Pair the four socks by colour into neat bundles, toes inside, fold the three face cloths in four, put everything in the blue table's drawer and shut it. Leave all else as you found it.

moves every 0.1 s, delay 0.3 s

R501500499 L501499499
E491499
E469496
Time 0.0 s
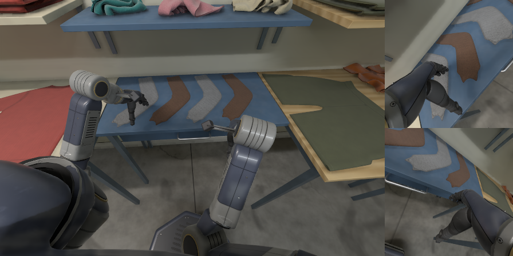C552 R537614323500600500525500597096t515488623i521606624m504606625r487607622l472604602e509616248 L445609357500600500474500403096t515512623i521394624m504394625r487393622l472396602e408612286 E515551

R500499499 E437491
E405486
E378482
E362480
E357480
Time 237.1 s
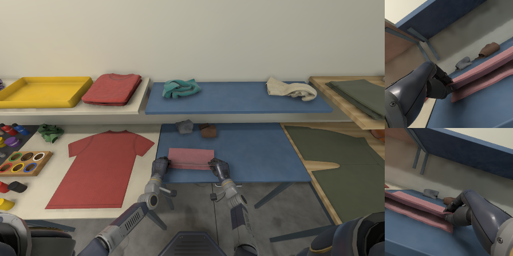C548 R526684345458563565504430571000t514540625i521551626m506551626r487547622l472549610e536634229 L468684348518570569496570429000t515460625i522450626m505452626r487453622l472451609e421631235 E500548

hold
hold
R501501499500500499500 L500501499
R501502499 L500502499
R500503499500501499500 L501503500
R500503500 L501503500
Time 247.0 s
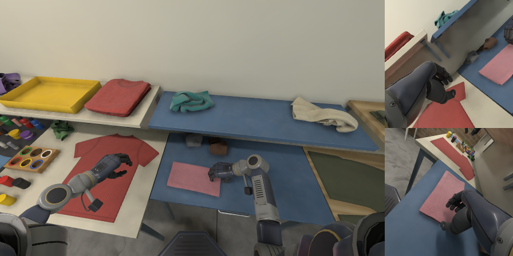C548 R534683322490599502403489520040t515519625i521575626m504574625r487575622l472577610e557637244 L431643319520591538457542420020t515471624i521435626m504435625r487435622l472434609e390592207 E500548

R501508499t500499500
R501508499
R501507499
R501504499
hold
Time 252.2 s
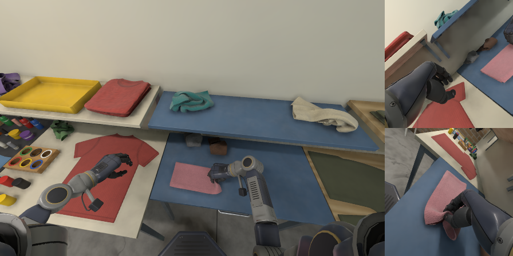C548 R530685322494600505402493520000t514540624i522553626m503552624r487547621l472549610e556637243 L431643319520591537457542420020t515471624i521435626m504435625r487435622l472434609e390592207 E500548

R484487502504500495500
R483489502505500494500
R482491502504500494500
R481492502502500494500
R481493503502500493500
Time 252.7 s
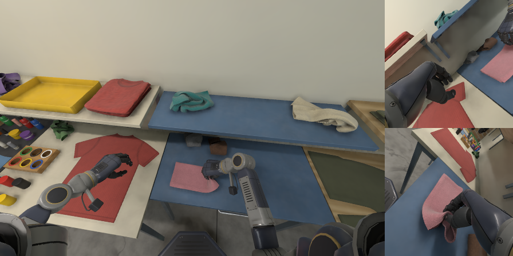C548 R522677324504599512402502519000t514540624i522553626m503552624r487547621l472549610e556637242 L431643319520591537457542420020t515471624i521435626m504435625r487435622l472434609e390592207 E500548

R481494504501500493500
R481496504500500493500
R481497503500500493500
R480498503500500493500
R480500503499500494500
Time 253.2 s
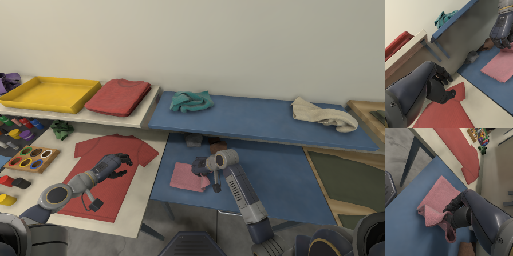C548 R511673326517597515403514519000t514540624i522552626m503552624r487547621l472549610e558637248 L431643319520591538457542420020t515471624i521435626m504435625r487435622l472434609e390592207 E500548

R481503503498500494500
R481504504498500494500
R481506504498500494500
R482507504497501494500
R482507503496501494500
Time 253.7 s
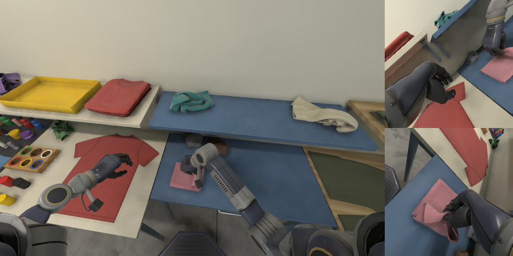C548 R501674329530595513406527519000t514540624i522552626m503552624r487547621l472549610e559634261 L431643319520591538457542420020t515471624i521435626m504435625r487435622l472434609e390592207 E500548

R482508503496501495500
R482510504496501495500
R483510505495502495500
R485510505494503495500
R487511504494503495500
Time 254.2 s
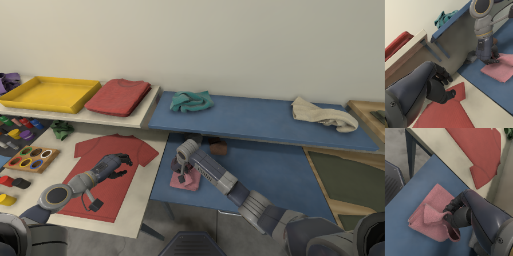C548 R491678331541591505410540518000t514540624i522552626m503552624r487547621l472549610e553629276 L431643319520591538457542420020t515471624i521435626m504435625r487435622l472434609e390592207 E500548

R490510503494502495500
R493508501495502496500
R496505500497502498500
R498503500498502499500
hold
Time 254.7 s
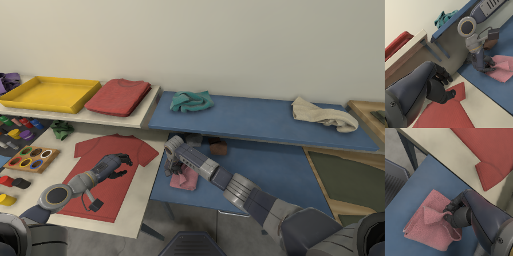C548 R483684333551586493416551516000t514540624i522552626m503552624r487547621l472549610e541621287 L432643319520591538457542420020t515471624i521435626m504435625r487435622l472434609e390592207 E500548

hold
hold
R501499499501499503500t505531484i497480491m502494497r500502501l500503500
R500499499501499506500t503512495i498496497m501504500r500511501l499510501
R500499499501500507500t501491500i499512499m501513501r500516501l498518501
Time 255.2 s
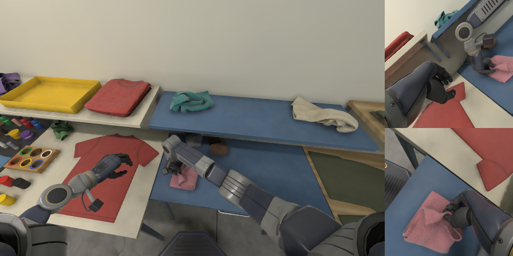C548 R482686333552585489417553517000t514540624i522552626m503552624r487547621l472549610e537618289 L432643319520591538457542420020t515471624i521435626m504435625r487435622l472434609e390592207 E500548

R500498499502500506500t501484501i500516499m500514501r500516500l500517500
R498498499502500506500t502481501i500516498m500515500r501509499
R498499499501500507500t500488501i500510500m500508501r500508499l501506499
R498498500501500507500t500496500i500503500m500503500l501504499
R498498500502500506500t500501500i500499501r500504500
